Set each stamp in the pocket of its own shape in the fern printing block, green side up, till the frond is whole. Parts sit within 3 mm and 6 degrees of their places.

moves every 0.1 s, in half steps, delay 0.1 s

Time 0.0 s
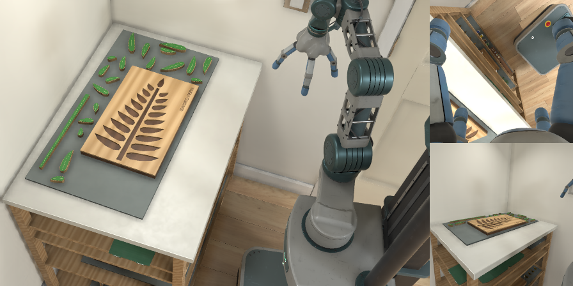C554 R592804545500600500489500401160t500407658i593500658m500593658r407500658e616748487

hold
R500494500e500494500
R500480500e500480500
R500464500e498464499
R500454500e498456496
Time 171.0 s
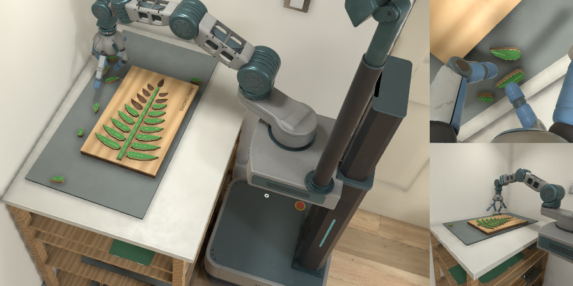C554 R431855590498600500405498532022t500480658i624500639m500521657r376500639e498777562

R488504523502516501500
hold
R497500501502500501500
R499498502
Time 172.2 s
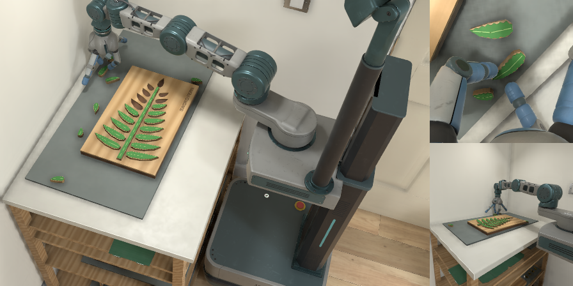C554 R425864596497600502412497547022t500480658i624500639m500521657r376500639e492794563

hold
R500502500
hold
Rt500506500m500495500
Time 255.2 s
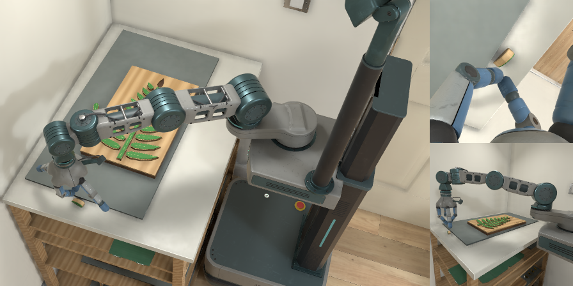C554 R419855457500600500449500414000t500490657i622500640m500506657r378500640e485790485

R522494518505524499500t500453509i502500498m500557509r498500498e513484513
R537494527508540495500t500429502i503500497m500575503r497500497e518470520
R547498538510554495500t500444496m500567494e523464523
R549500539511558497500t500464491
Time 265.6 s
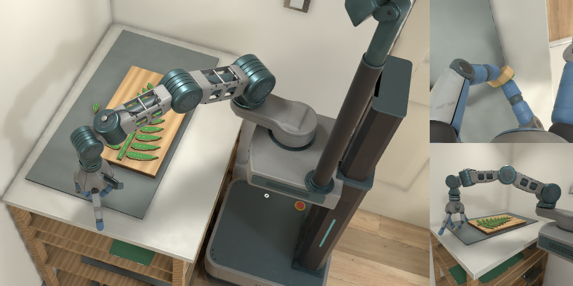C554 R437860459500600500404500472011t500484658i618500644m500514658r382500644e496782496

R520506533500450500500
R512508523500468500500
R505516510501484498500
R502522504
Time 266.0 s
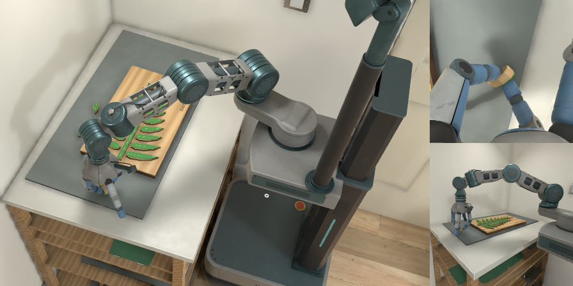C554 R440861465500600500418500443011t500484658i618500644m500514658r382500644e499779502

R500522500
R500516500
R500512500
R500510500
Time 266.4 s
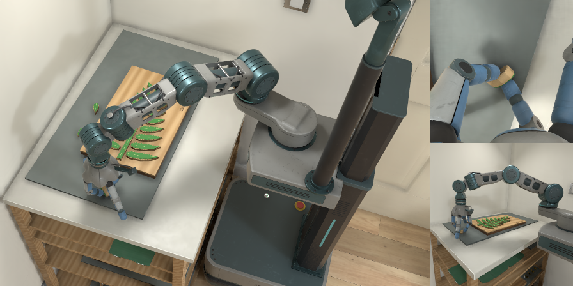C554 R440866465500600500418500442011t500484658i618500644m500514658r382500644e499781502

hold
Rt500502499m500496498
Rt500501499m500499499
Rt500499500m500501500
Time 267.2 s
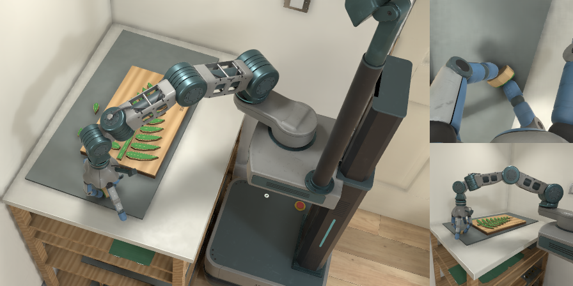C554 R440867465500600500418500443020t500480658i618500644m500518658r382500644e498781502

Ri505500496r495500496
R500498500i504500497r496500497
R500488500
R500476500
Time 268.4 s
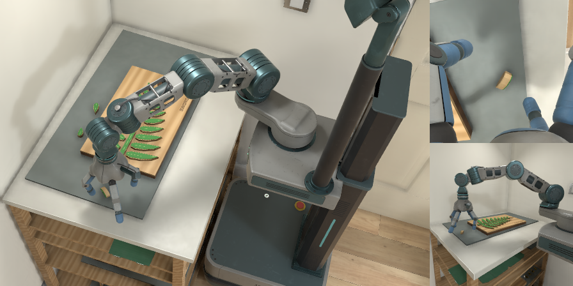C554 R449856462503600499402503478118t500431659i624500638m500568659r376500638e503775503

R553492483502568489500m500518499
R548490482501562491500t500493499m500509499
R541490487500548493500
R527494493501532494500
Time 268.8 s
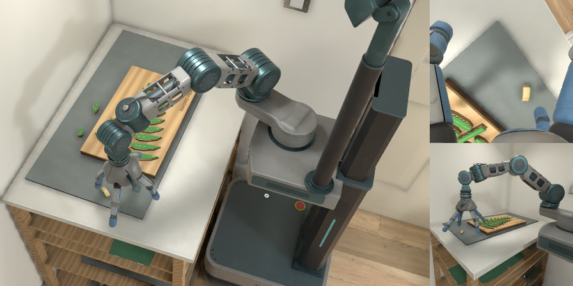C554 R460854458508600497404508525160t500409657i624500638m500591658r376500638e507769504

R512498496500516496500
R503500499
hold
R499500502500500500500
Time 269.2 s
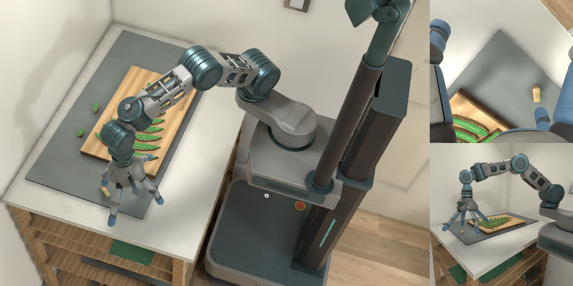C554 R462854457510599496407510536160t500407657i624500638m500592657r376500638e508767504

R500500500
hold
hold
R501496498
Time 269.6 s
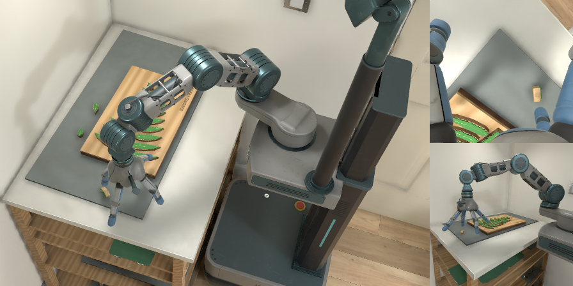C554 R462854457510599496407510536160t500407657i624500638m500592657r376500638e508767504

R501492498
hold
hold
hold
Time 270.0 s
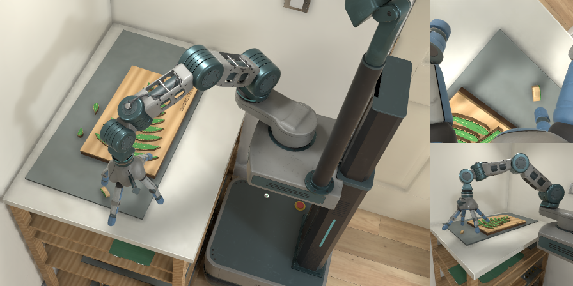C554 R462853457509599496407510536160t500407657i624500638m500592657r376500638e508766504

R500520500
R500538500
R500540500
R500530500e498518499
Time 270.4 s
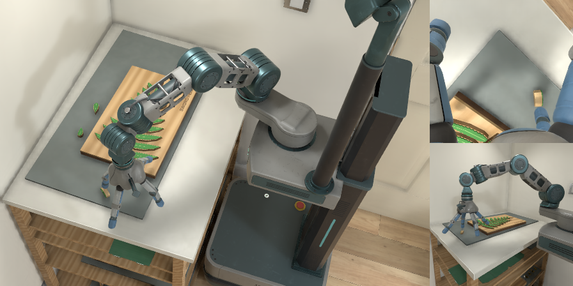C554 R462858457510599496407510536160t500407657i624500638m500592657r376500638e508768503

R502520501
R502512501
hold
R502504501
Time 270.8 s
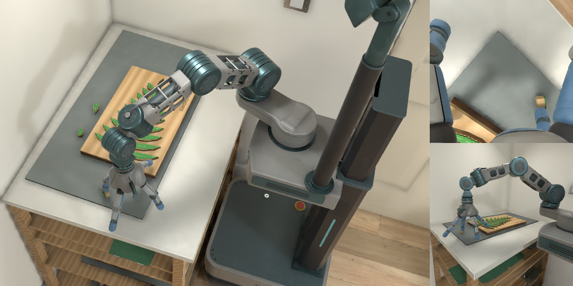C554 R463861457509600496407510536160t500407657i624500638m500593657r376500638e508770503

R502504504
R506502506
R510504506m500499501
R510504506
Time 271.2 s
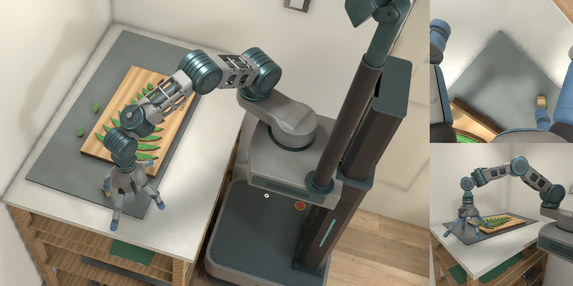C554 R463862458509600496407509536160t500407657i624500638m500593657r376500638e508770503

R508506507
R506508506
R507508504m500497501
R507510504m500496502
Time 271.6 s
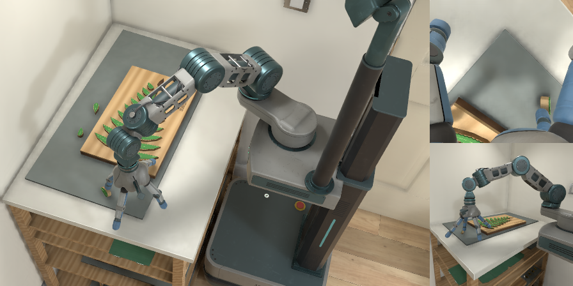C554 R465862459508600497407509536160t500407657i624500638m500595657r376500638e510769504

R505510503m500495502
R505510503m500494502
R508510502m500493503
R511510505m500493503
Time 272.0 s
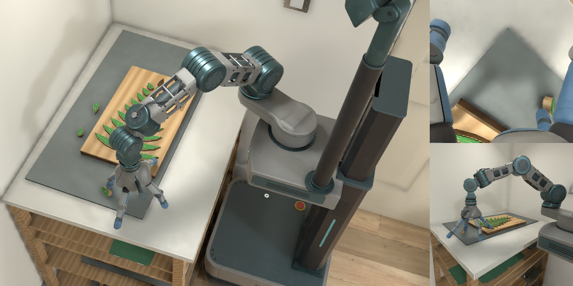C554 R466863460508600497407508537160t500407657i624500638m500595656r376500638e510769505

R513506506m500492503
R512502507m500494502
R508486507m500501499
R503472502m500503499
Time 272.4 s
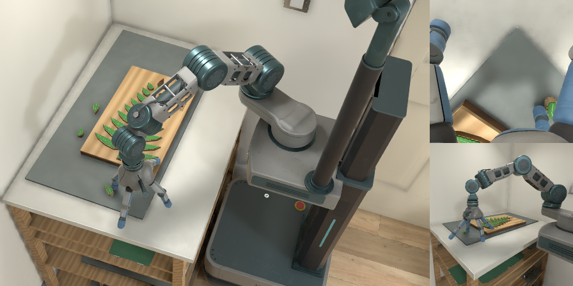C554 R468864461509600496407510536160t500407657i624500638m500589659r376500638e512768506

R500468500m500504499
R500470500
R500472500
R500474500
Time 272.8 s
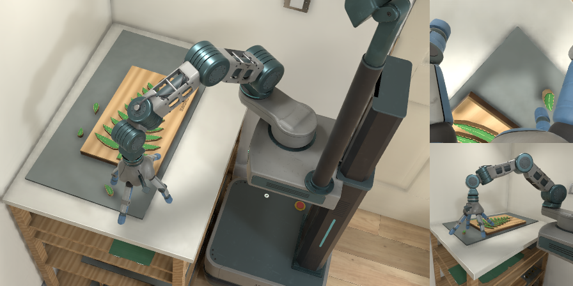C554 R469857461509599496407510536160t500407657i624500638m500593658r376500638e513765508

R500486500
R500494500
hold
hold
R488498504499486502500t500507501m500495500
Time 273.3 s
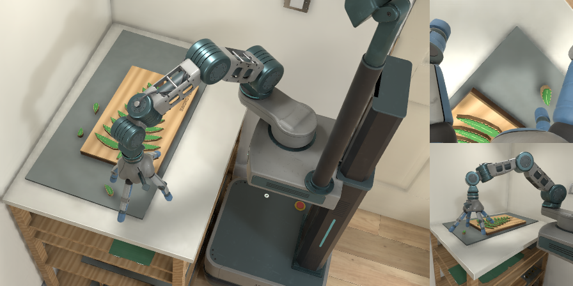C554 R469855461509599496407510536160t500407657i624500638m500593658r376500638e513764508

R472496511498468503500t500513501m500489500
R455498517499448506500t500512500m500489500
R441500520498434508500t500510499m500490499e477528503
R435502522499428509500t500510499m500490499
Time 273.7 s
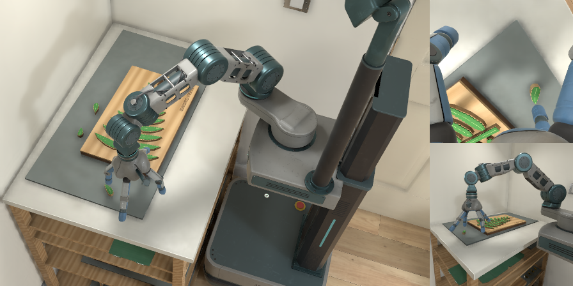C554 R463854463508600497401508515145t500420658i624500638m500583658r376500638e511766508

R433504525499428509500t500512500m500489500
R438504521499428509500t500512500m500488500
R441504520500434507500t500513500m500488500
R455506517501448505500t500512500m500489500
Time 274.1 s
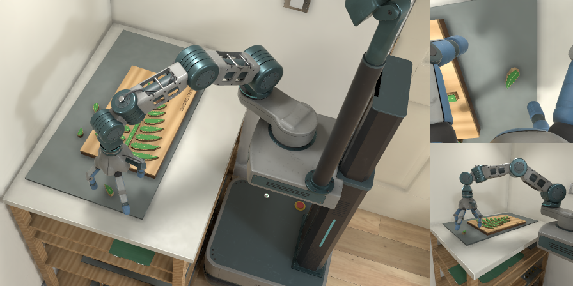C554 R449855468503600499407503462118t500434657i624500638m500571658r376500638e505771508

R468506511501466505500t500512500m500488500
R486504503501482505500t500512500m500488500
Rt500512500m500488500
R500500500t500512500m500488500
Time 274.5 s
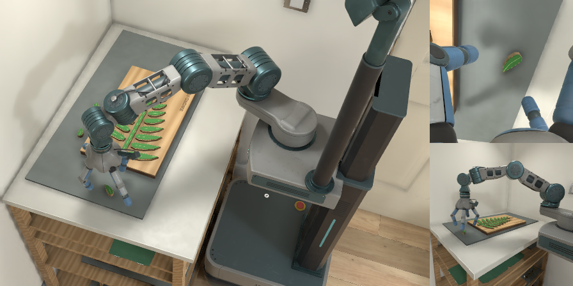C554 R442856471500600500422500438088t500449657i624500638m500556658r376500638e502774507

Rt500512500m500488500
Rt500512500m500488500
Rt500512500m500487500
Rt500512500m500487500
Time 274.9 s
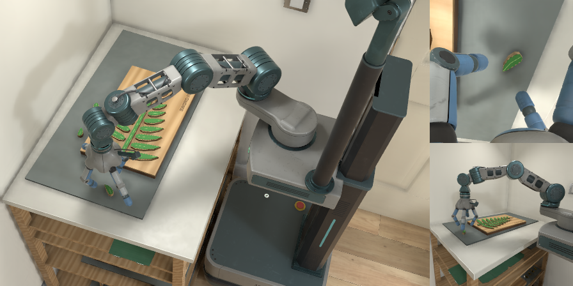C554 R442856471500600500422500438058t500465658i624500638m500542658r376500638e502774507

Rm500487500
Rt500505500m500487500
Rt500504499m500495498
Rt500513495i498500502m500485493r502500502
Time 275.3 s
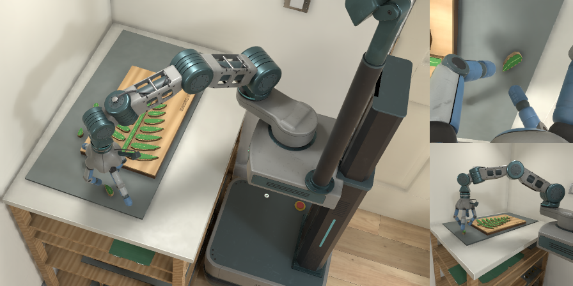C554 R442856471500600500422500438031t500477658i624500638m500526658r376500638e502774507

R501502498t500503499i500500499m500494498r500500499
R498518492t500505498i497500502m500489496r503500502
R497536486t500494503i501500499m500504504r499500499
R496546491t500498501i500500499m500503502r500500499
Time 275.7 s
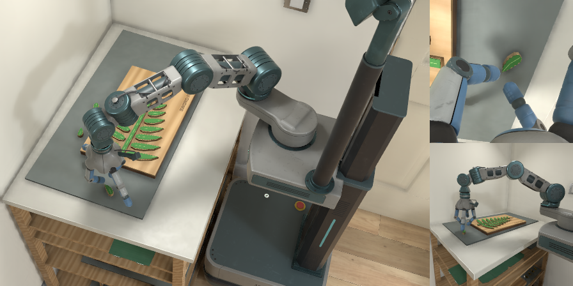C554 R442857470500600500422500438013t500484655i623500639m500516654r377500639e502775507

R500542496t500495502i502500498m500506503r498500498e494526494
R500530500
R500518500t500498501
R500508500m500501501
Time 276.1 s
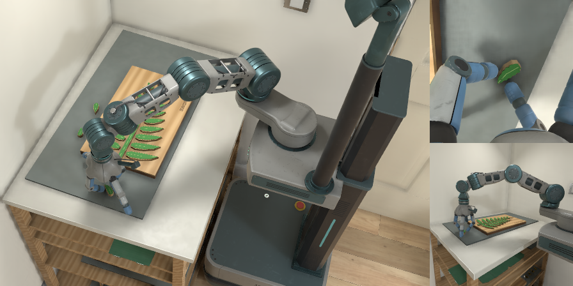C554 R441866469500600500422500438021t500480657i624500638m500520657r376500638e500780505

hold
hold
Rt500505500m500495500
hold
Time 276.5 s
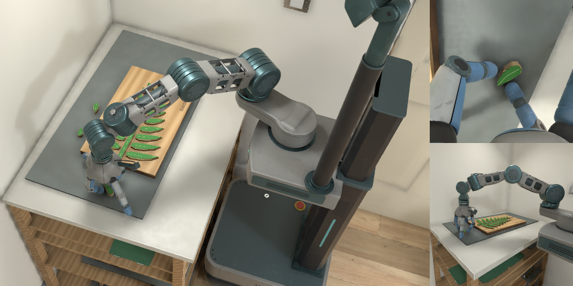C554 R441867469500600500422500438023t500479658i624500638m500521658r376500638e500780505

Rt500506500m500495500
Rt500506500m500495500
Rt500506500m500495500
Rt500502499m500499499
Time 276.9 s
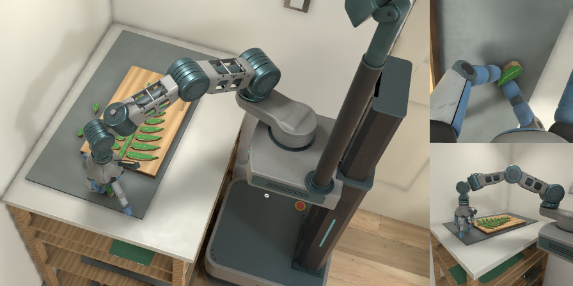C554 R441867469500600500422500438010t500486658i624500638m500515658r376500638e500780505

Rt500503498i498500502m500495497r502500502
Rt500502498i496500503r504500503
Rt500503499i495500504m500494498r505500504
R500492500i496500504r504500504
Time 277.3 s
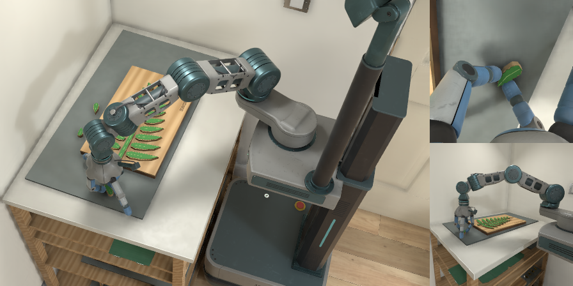C554 R441867469500600500422500438009t500487658i621500640m500515658r379500640e500780505

R500480500
R500466500t500504498i496500504r504500504
R502458501i497500502r503500502
R500456500i500500499r500500499
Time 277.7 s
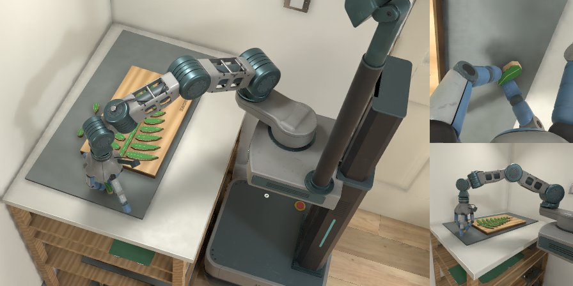C554 R441862469500600500422500438008t500487658i617500644m500515658r383500644e501778505

R500462500
R500478500
R499492502
hold
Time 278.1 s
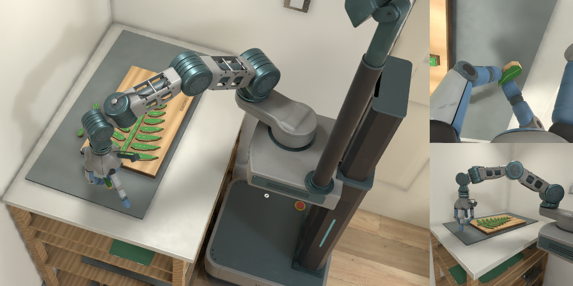C554 R442855469500600500422500438008t500487658i618500643m500515658r382500643e502775506

hold
R511496521501514498500
R521490546500530500500
R535484577500548500500
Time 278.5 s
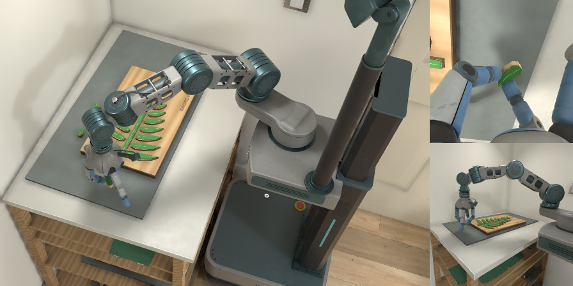C554 R443855472500600501418500443008t500487658i619500643m500515658r382500643e502774507

R544484597500560500500e548464571
R546490605500566500500e553470574
R547496608500566500500
R550500607501566498500
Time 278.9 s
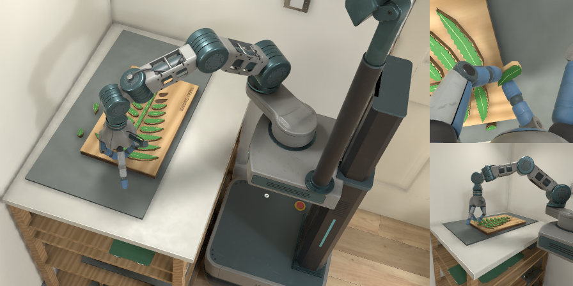C554 R452852492499600501401499484008t500488658i619500643m500515658r382500643e512766520

R548500606503568499500
R548500606502568501500
R548500606500568500500
R550500607500566500500
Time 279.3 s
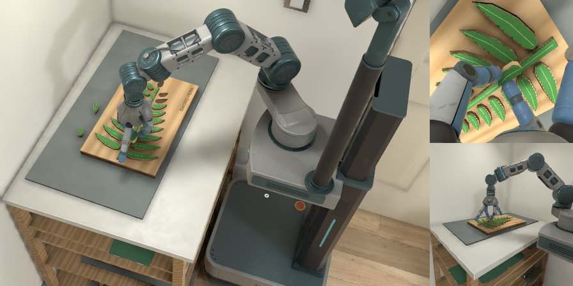C554 R462853515499600502406498534008t500488658i619500643m500515658r382500643e524759534

R549500609502566501500e553482551
R548500606502568501500e553486548
R548500606500568500500e550484549
R546506602500564500500e541490544
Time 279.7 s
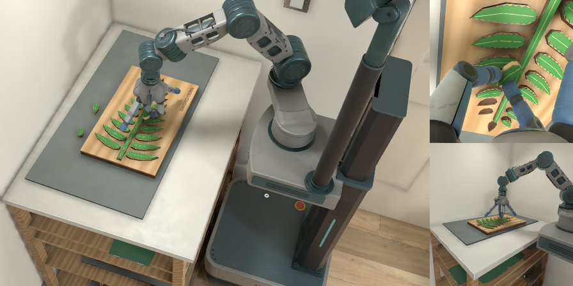C554 R472853537499600502434497575008t500488658i619500643m500515658r382500643e535755545

R541514595502558501500
R533514574502546501500
R523510551502532501500t500502499i499500501m500494497
R511506525500516500500
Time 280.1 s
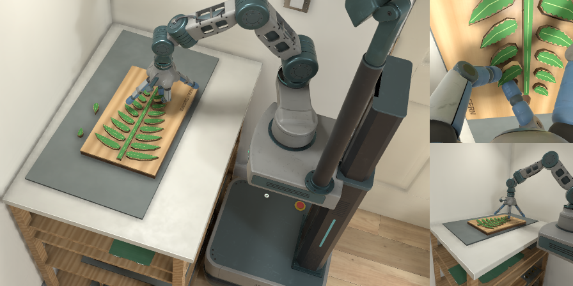C554 R480855555499600503467497594008t500488658i619500643m500515658r382500643e543753553

R505502508
R500500500
hold
R500502500
R500514500499500502500
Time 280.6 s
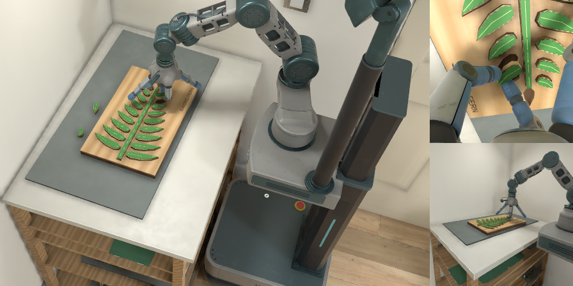C554 R481856557499600503471497596008t500487658i618500644m500514658r382500643e544753554

R500524500
R500524500
R498516499
R498508499
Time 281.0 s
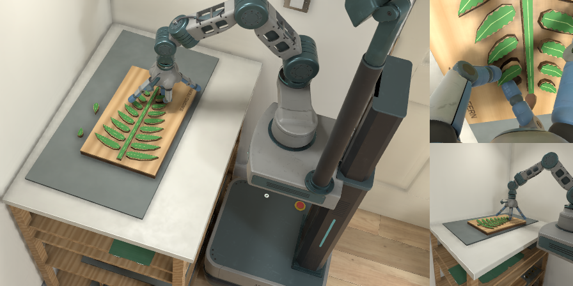C554 R481859557499600503471497596008t500487658i618500644m500514658r382500643e543755555

R500506500
hold
Rm500496498
R501502503t500501500m500498499
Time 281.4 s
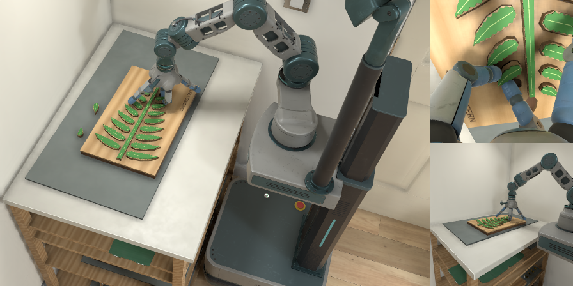C554 R481861557498600503471497596008t500487658i618500644m500514658r382500643e542755555

Rt500499500m500501500
Rt500496500m500503500
R499502502m500503500
hold
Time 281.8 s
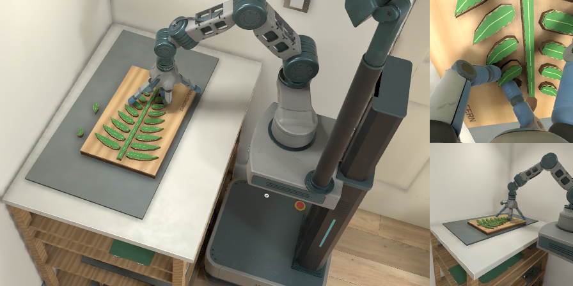C554 R481861558498600503471497596012t500486657i618500644m500517658r382500643e542755555

Rt500497501m500501500
hold
Rt500497501
hold
